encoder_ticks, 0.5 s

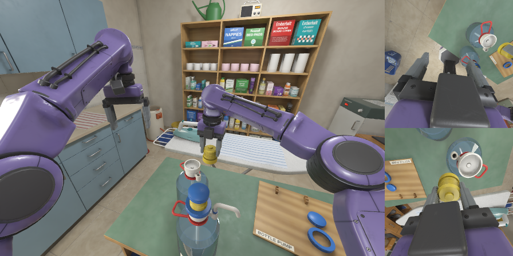R joints 125 19 66 60 -15 -121 -73, 588 -139 312, 0 -1 -100, 49 87 -1, 51. L joints 136 -6 22 23 51 -150 77, 574 132 449, 0 0 -100, 0 -100 0, 94. Torso joints 713. Base. Camera 142 -11 639, 89 -11 -44, -12 -99 0
3474,2259,2795,2731,1880,674,1219,51,3599,1977,2293,2307,2625,337,2928,94,713,0,0,2048

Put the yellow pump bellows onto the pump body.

3427,2123,2825,2594,1896,657,1142,45,3597,1976,2295,2303,2629,330,2934,94,712,0,0,2048
